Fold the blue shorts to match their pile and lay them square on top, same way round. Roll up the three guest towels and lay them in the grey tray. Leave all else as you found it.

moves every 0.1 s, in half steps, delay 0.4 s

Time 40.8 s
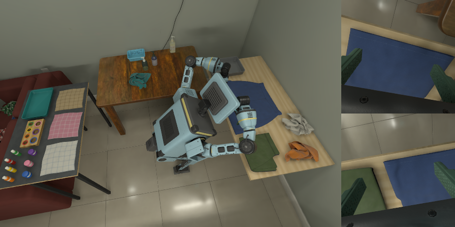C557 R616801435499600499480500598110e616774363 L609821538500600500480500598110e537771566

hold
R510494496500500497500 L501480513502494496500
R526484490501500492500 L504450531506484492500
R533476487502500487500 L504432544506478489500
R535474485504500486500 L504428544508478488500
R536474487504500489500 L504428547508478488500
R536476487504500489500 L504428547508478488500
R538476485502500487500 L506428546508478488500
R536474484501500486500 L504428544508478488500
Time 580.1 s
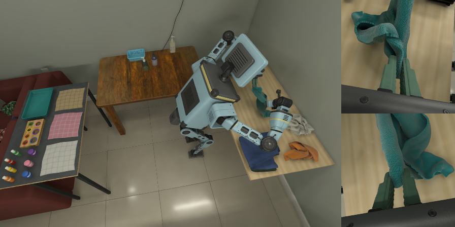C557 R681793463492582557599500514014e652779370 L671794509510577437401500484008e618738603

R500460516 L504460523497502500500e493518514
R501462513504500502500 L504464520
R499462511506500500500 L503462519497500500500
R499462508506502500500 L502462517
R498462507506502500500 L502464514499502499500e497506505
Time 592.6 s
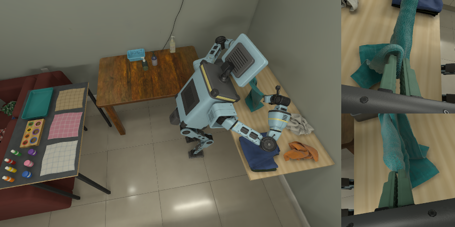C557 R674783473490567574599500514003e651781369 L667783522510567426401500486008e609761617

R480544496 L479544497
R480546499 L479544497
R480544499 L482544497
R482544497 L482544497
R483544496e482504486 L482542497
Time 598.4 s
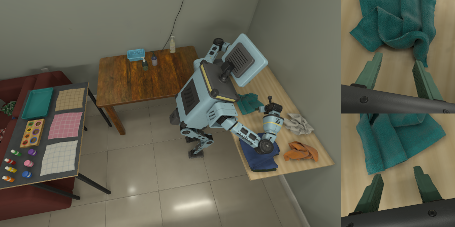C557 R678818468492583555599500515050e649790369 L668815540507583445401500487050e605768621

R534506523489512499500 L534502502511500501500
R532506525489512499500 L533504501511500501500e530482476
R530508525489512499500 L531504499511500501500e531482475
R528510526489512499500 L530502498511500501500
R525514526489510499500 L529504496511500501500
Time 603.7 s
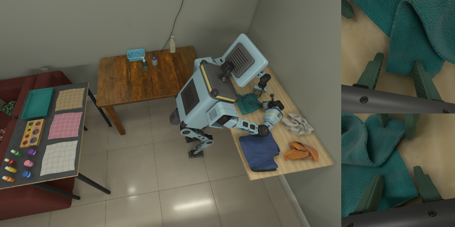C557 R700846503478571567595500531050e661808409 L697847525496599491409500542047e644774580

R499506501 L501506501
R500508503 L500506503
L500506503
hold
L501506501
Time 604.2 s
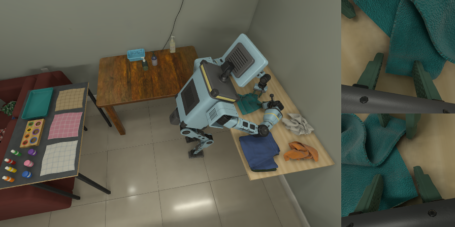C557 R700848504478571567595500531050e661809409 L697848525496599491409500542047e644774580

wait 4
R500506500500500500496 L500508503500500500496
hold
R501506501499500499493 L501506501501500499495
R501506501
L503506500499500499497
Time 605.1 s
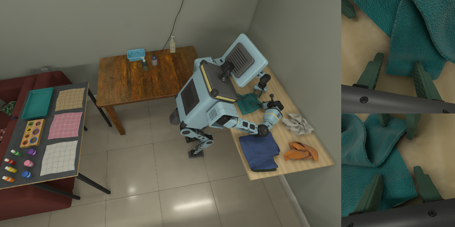C557 R700848504478571567595500531050e661809410 L697848525495599491409500542047e644775580

R501508501
R501508501501502499495 L501506501500500500497
hold
R501506499499500499495 L500508500501500499496
hold
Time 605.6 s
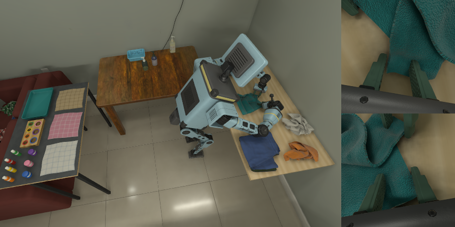C557 R700848504478571567595500531041e661809410 L697848525495599491409499542037e644775580

R503508500500500500495 L501506501499500499495
hold
R503508500499500499495 L501508499500500500496
hold
R501508499499500499495 L501506499500500500495
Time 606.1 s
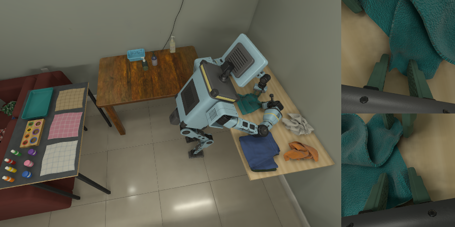C557 R700848504478571567595500531032e661809409 L697849525495600491409499542030e644775580

hold
R503508500500502500491 L503508500499500499491
R501508499500502500491 L500508500499500499491
R501508499497500500495 L500506500500500500495
R501508499497500500495 L500508500500500500495
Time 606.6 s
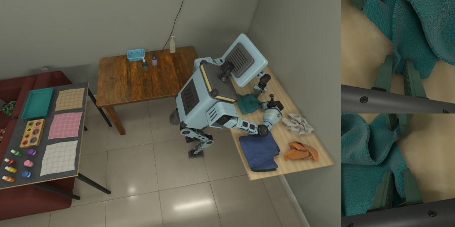C557 R700848504478571567595500531018e661809409 L697848525495599491409499542018e644775580

hold
hold
R500508500
L500506500500500500490
L500508500
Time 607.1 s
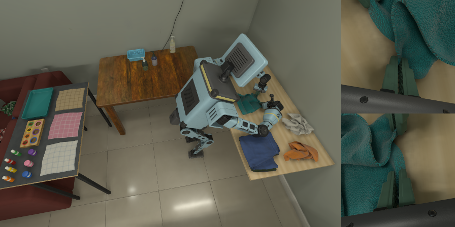C557 R700848504478571567595500531005e661809409 L697849525495599491409500542004e644775580

hold
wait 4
L499496501
L497492503
L496488504501502501500
L496482504
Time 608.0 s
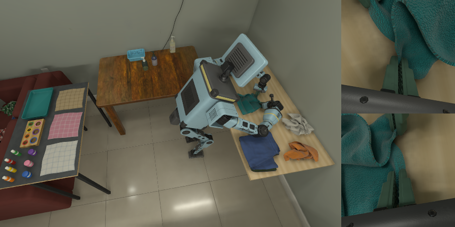C557 R700848504478571567595500531005e660809409 L697849525496599490409500542003e644775580

L496478504500500500500
L494478505
L495480507
L495480507
L494480508
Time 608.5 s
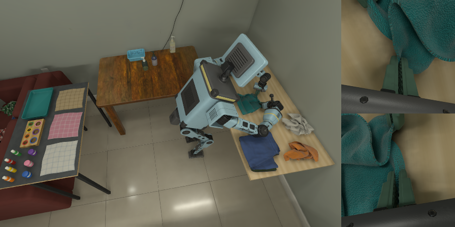C557 R700848504478571567595500531005e660809409 L696845526495599491409500543003e643774581

L492480509
L491482511
L491482514500498500500
L488480516
L486480518500498500500
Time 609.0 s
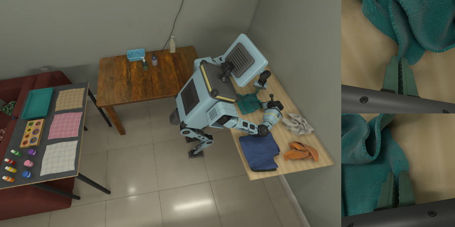C557 R700848504478571567595500531005e660809409 L694839528496599491409500542003e641770585

L486480520501496501500e486484520
L484482522e483484523
L483486523500496500500e483484523
L484490525e483488523
L486494523499498501500e484496522
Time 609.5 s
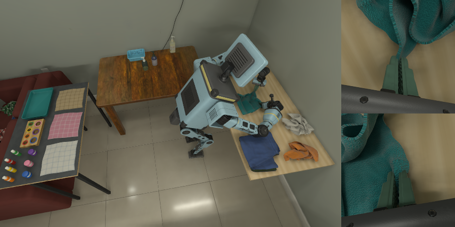C557 R700848504478571567595500531005e660809409 L691834532496600491409500541003e639768589

L486498523499496501500
L487502525500496500500
L487508528500496500500
L487512528
L488514526500496500500
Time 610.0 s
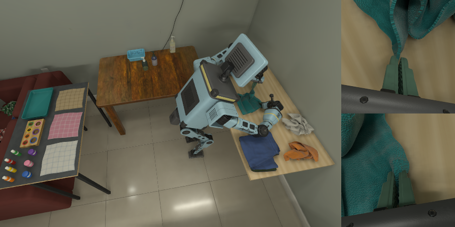C557 R700848504478571567595500531005e660809409 L687831538496599490408500538003e634764596

L490516525
L493516522500496500500
L496516520
L496516517501496501500
L498518515
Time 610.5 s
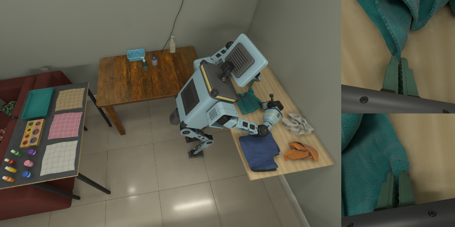C557 R700848504478571567595500531005e661809409 L683833546496599490406500535003e629766602

L499520514500498500500
L501520513
L501518510501498499500
L501520507500496500500
L501520507
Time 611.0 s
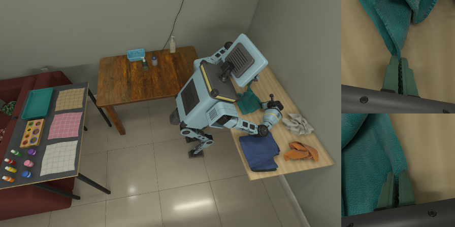C557 R700848504478571567595500531005e661809409 L682838551496599491405499532003e627768605

L502518509500498500500
L501516507
L500512503
hold
hold
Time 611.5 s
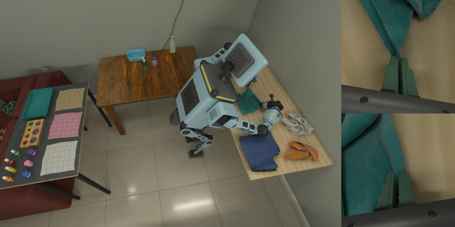C557 R700848504478571567595500531005e661809409 L682843553496599490405499530003e626771606

hold
L505492503500494500500
L510484505500488500500e503488497
L512482505500486500500e503486497
L512482505500486500500e501490499
L514480504500484500500e499488499
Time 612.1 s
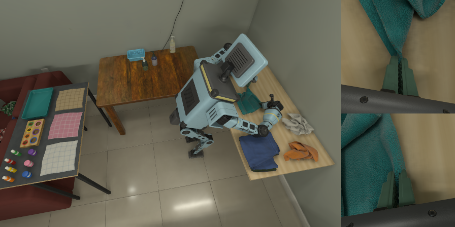C557 R700848504478571567595500531005e661809409 L682845553497599490405500530003e626772606

L515480505500482500500
R500510500 L518486505500482500500
L517492504500482500500
L520490504501480499500
L521494506500480500500
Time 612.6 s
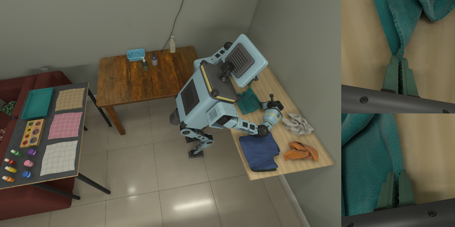C557 R700848504478571567595500531005e660809409 L685840554498599490402500518003e626769606

L522498504500480500500
L524500503500478500500
L524500503500478500500
L525500504500478500500
L527498503501478499500
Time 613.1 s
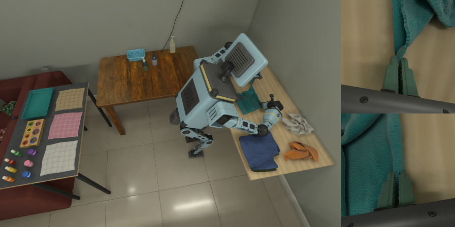C557 R700848504478570567595500531005e660809410 L690837556500599489400500500003e627768604

L527498503501478499500
L527500503500478500500
L527504503500478500500
L525508502500482500500e512496484
L526512499500482500500e515500481
